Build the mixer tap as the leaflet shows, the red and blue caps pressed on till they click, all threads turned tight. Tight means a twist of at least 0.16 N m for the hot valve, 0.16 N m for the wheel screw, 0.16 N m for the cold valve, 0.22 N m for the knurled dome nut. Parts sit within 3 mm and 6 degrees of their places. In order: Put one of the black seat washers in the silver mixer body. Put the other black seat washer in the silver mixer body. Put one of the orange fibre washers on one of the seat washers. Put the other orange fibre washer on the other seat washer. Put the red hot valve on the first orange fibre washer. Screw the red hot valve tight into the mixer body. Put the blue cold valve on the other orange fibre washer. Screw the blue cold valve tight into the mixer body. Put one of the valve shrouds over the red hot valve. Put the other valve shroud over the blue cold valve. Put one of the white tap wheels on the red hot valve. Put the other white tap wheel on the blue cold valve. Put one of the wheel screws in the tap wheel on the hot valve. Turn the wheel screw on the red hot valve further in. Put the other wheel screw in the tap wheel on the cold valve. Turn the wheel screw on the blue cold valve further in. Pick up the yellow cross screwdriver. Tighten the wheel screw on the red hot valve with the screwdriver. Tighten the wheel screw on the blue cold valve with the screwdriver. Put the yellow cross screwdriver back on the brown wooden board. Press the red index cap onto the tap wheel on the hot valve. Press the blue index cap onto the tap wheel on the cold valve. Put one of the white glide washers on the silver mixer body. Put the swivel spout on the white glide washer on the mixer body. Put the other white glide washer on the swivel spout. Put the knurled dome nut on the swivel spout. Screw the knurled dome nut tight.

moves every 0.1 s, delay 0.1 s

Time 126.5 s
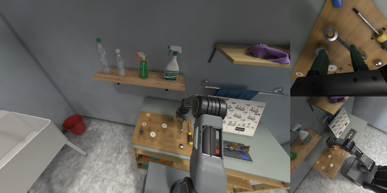C542 R578682373501600500562499422051e563575311

R473513515501480501500
R485513509500486500500
R494508504500493500500
hold
R500500500
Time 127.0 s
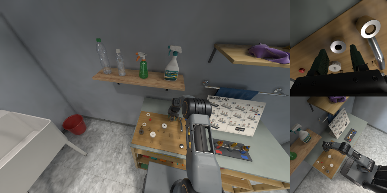C542 R565688380501600500585499447051e557582316

hold
R501501500
R501509501
R501517501
R501519501
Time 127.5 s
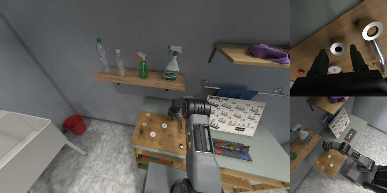C542 R566691380500600500585500447051e557583317

R500517500
R500511500
R500506500
hold
hold
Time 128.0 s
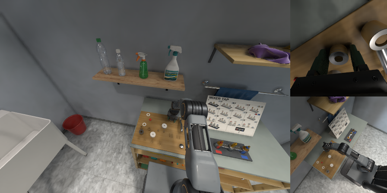C542 R566697380500600500585500447051e558589319

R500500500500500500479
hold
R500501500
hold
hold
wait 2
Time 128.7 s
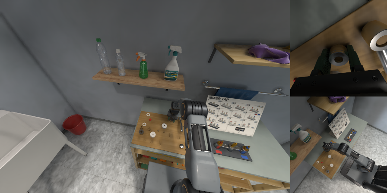C542 R566698380500600500585500447040e558589319

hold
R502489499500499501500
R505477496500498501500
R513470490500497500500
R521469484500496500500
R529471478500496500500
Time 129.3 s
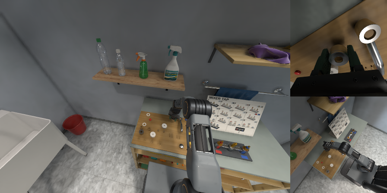C542 R568690378500600501586500449040e559582316

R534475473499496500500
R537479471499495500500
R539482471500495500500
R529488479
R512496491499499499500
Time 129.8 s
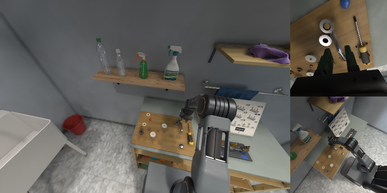C542 R587676364499600501590501457030e568568305

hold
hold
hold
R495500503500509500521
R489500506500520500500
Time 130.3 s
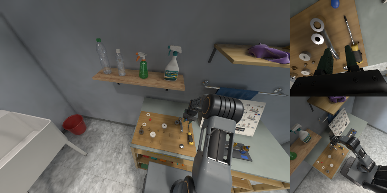C542 R590675362500600500591500458030e569567304

R484501509500530500500
R481504512500538500500
R478506514500542500500
R478507513500543500500
R481509511500540500500
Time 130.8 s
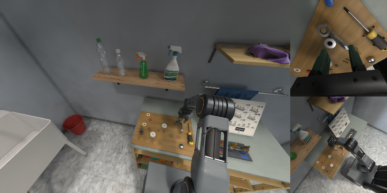C542 R582676366500600500559500419045e565569307

R485511510500536500500
R490511506500528500500
R495509503501520500500
R498506501501511500500
hold
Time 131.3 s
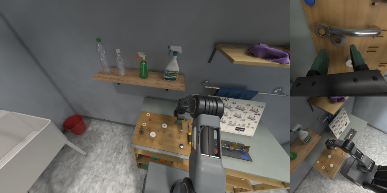C542 R574682371500600500494500400051e562574311

R500500500
hold
R500501500
R500509500
R500519500
R500523500
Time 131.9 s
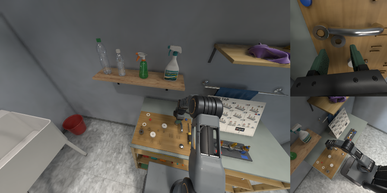C542 R574684372500600501491501400051e562575312

R500522500
R500519499
R500517500
R500511500
R500506500
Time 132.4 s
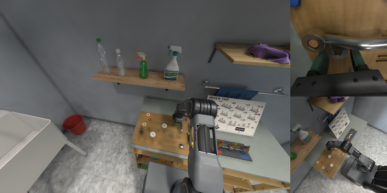C542 R574696372500600501491501400051e562583316

hold
hold
R500500500500500500479
hold
hold
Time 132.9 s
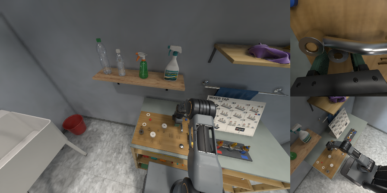C542 R574697372500600501491501400050e562584316

hold
hold
hold
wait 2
R497491500
R494481501500499500500
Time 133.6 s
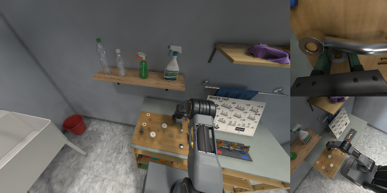C542 R574697371500600500491501400040e562584316

R496473500500496500500
R502470497499493500500
R511466492499491500500
R519464486500489500500
R527467480500488501500
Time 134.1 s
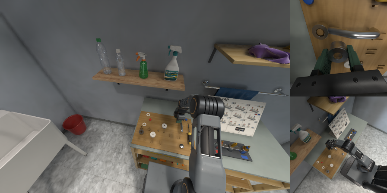C542 R575681369500600500503500400040e562573311

R533472476500487500500
R537478473499487500500
R539482470499487500500
R541487470500487500500
R542490470500487500500
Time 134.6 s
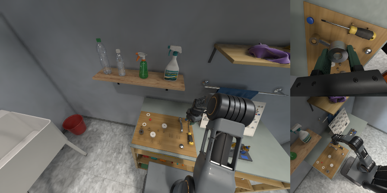C542 R594668355500600501527501404040e569561298

R542492469499486500500
R542493469499486499500
R542494469500487499500
R542494469500487500500
R542495469500487500500
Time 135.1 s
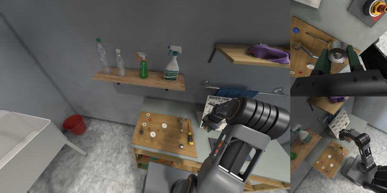C542 R617664338500600500551500414040e578557288

R542496470500487499500
R541498470500487499500
R537500473500488500500
R527505480499491500500
R516509488499494499500
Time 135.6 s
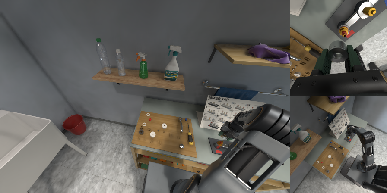C542 R639662322500600501570501428040e588558280

R507508495500497499500
hold
hold
hold
hold
R499509500
